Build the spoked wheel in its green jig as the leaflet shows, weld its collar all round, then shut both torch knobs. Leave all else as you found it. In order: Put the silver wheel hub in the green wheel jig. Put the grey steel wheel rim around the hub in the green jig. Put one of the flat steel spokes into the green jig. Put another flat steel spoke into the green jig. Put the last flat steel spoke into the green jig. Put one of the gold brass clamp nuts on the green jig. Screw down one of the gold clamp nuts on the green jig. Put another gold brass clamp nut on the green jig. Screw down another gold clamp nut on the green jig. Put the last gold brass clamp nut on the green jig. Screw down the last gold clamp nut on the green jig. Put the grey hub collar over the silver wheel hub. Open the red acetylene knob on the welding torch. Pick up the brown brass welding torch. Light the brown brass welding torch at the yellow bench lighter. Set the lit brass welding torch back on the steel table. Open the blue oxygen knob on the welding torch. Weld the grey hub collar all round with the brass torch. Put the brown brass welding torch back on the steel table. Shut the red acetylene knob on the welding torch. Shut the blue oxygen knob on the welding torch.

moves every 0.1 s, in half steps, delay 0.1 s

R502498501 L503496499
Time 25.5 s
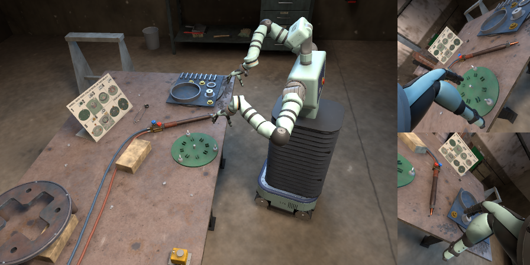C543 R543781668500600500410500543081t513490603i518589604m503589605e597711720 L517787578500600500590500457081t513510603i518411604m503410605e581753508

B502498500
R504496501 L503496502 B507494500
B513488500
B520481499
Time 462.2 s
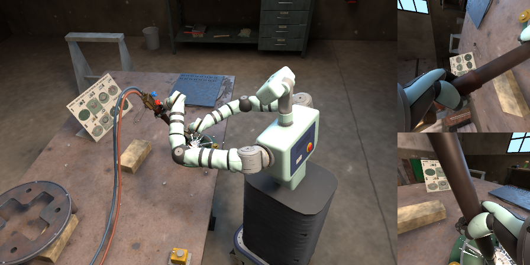C543 R447805570438575479469500595000t513538602i519540604m504535600e551760583 L428758564438576479533500405000t512466601i517451603m505460599e468751483

hold
R508490498 L511492498
L513492499
R508492498
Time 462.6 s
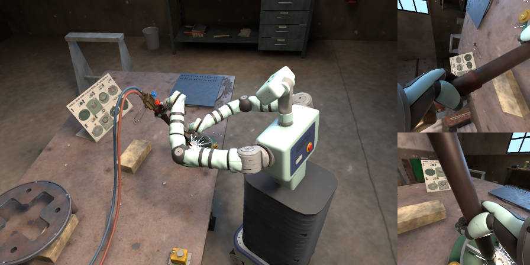C543 R447804570438575479469500595000t513538602i519540604m504535600e551760584 L428758564438576479533501405000t511466601i517451603m505460599e468751483

L512492501
R508492498
L511492498
R507492497 L511492498
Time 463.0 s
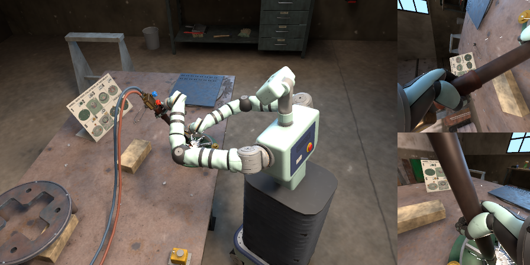C543 R448804570438575479469500595000t513538602i519540604m504535600e551760584 L429758564438576479533500405000t511466601i517451603m505460599e468751483

R507492497 L513492499
R508492498
R508490498
L510492500
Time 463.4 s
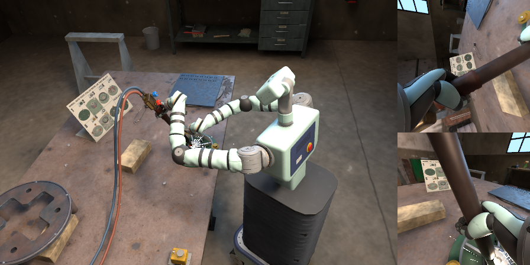C543 R448805570438575479468500595000t513538602i519540604m504535600e552760585 L429758564438576479533501405000t511466601i517451603m505460599e468751483

R507492497 L513492499
R508492498
hold
L512492501
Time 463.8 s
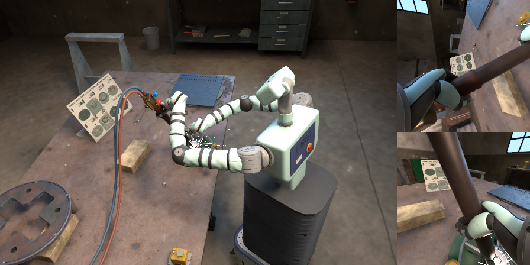C543 R449805570438575479469500595000t513538602i519540604m504535600e552760585 L430758564438576479533501405000t511466601i517451603m505460599e468751483

R507492497
L513492499
R508490498
hold
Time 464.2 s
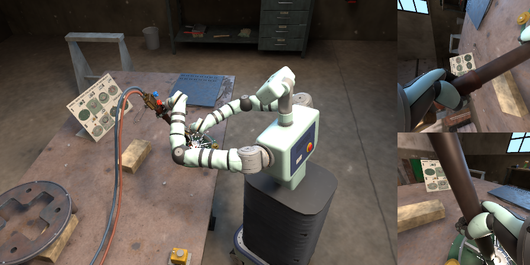C543 R449805570438575479469500595000t513538602i519540604m504535600e552760586 L430758564438576479533501405000t511466601i517451603m505460599e468751483

R507492500 L512492501
R507492500
L512492501
R508490498
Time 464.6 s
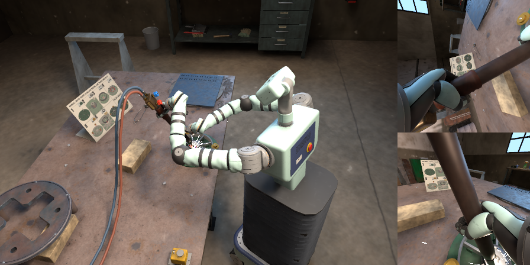C543 R450805570438575479469500595000t513538602i519540604m504535600e553760586 L431758564438576479533501405000t511466601i517451603m505460599e468751483

L513492499
hold
R507492497
R508492498 L512492501
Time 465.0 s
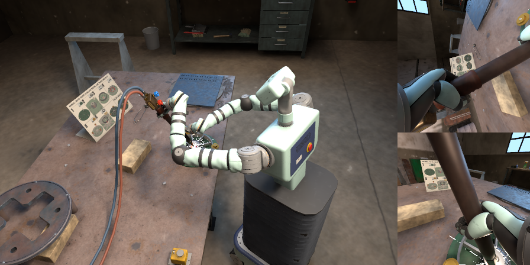C543 R450804570438575479468500595000t513538602i519540604m504535600e553760587 L431758564438576479533501405000t511466601i517451603m505460599e468751483

hold
L512492501
R506492499 L512492501
R508492498 L512492501
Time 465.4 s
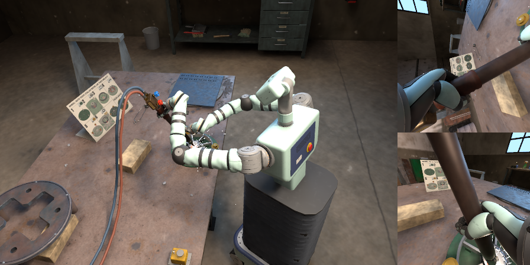C543 R450804570438575479469500595000t513538602i519540604m504535600e553761587 L432758564438576479533501405000t511466601i517451603m505460599e468751483

L512492501
L512492501
R507492500 L512492501
L512492501
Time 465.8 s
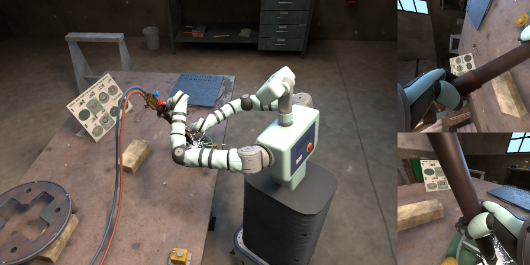C543 R451804570438575479468500595000t513538602i519540604m504535600e553761588 L432758564438576479533501405000t511466601i517451603m505460599e468751483

R507492500 L512492501
L512492501
R507492500 L512492501
L512492501
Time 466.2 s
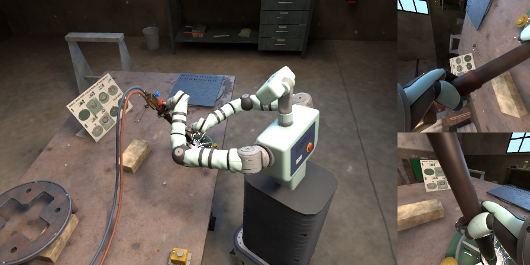C543 R451805570438575479468500595000t513538602i519540604m504535600e554761588 L432758564438576479533501405000t511466601i517451603m505460599e468751483

R507492500 L512492501
L513492502
R508492498
hold
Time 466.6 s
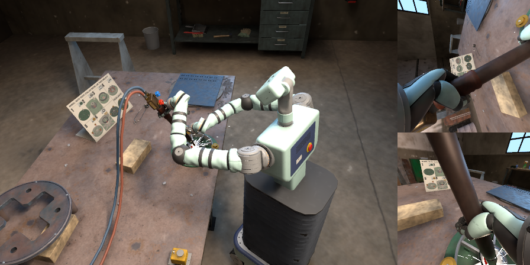C543 R452805571438575479468500595000t513538602i519540604m504535600e554761589 L433758564438576479533501405000t511466601i517451603m505460599e468751484

R506492499 L512492501
R506492499
R507492500 L512492501
L512492501
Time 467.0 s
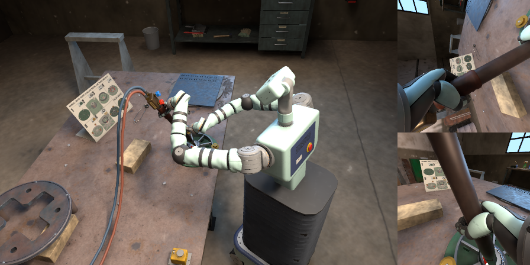C543 R452805571438575479468500595000t513538602i519540604m504535600e554761589 L433758565438576479533501405000t511466601i517451603m505460599e468751484

R507492500 L512492503
hold
L512492501
R507490500 L512492501
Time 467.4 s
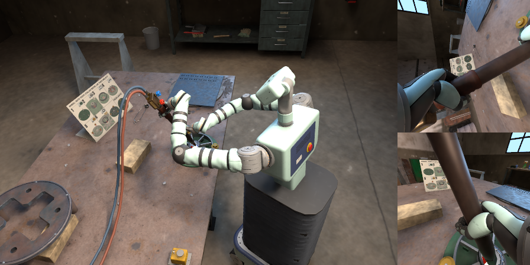C543 R453805571438575479469500595000t513538602i519540604m504535600e555761590 L434758565438576479533500405000t511466601i517451603m505460599e468751484

hold
L512492501
R506492499
L511492502
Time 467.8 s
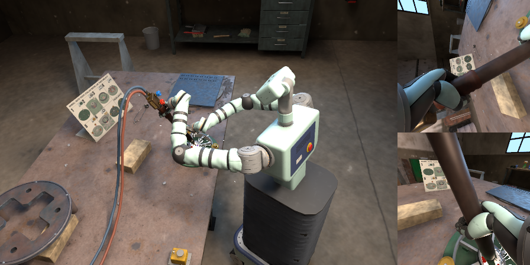C543 R453804571438575479469500595000t513538602i519540604m504535600e555761590 L434758565438576479533501405000t511466601i517451603m505460599e468751484

R506478499 L511480502
R506456499e495474504 L512456501
R504438501e496464507 L512438501
R506428502e496462507 L512428503
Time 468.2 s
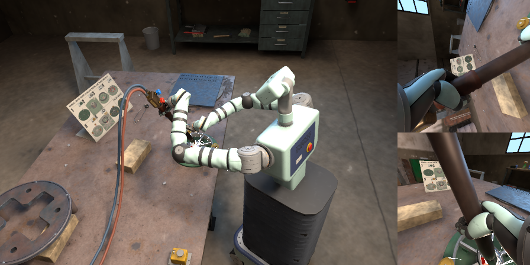C543 R453799572438575479469500595000t513538602i519540604m504535600e555757592 L434753565438576479533500405000t511466601i517451603m505460599e468747486

R507426504 L510426507
R505432506 L510430510
R505440511 L511440512
R505450511 L511450512
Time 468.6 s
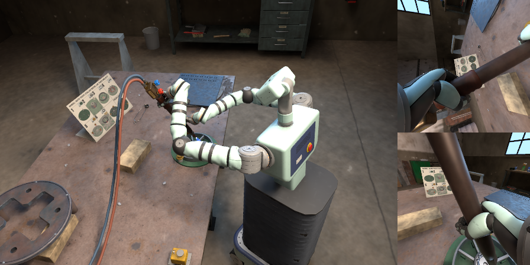C543 R453786573438575479469500595000t513538602i519540604m504535600e555750594 L434740567438576479533500405000t511466601i517451603m505460599e470740491

R506460509 L511458512
R505464506 L512464511
R505472503 L513472509
R504484501
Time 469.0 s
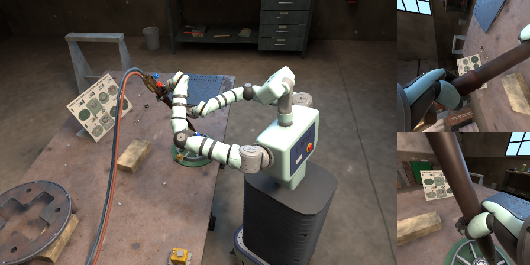C543 R454779575438575479468500595000t513538602i519540604m504535600e556748596 L434733569438576479533500406000t511466601i517451603m505460599e471736494

L512490501
hold
hold
hold
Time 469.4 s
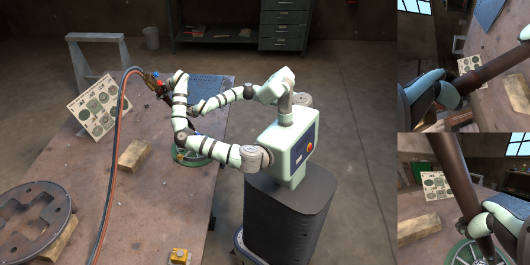C543 R453779576438575479468500595000t513538602i519540604m504535600e556748596 L434732569438576479533501405000t511466601i517451603m505460599e471735494

hold
hold
hold
hold
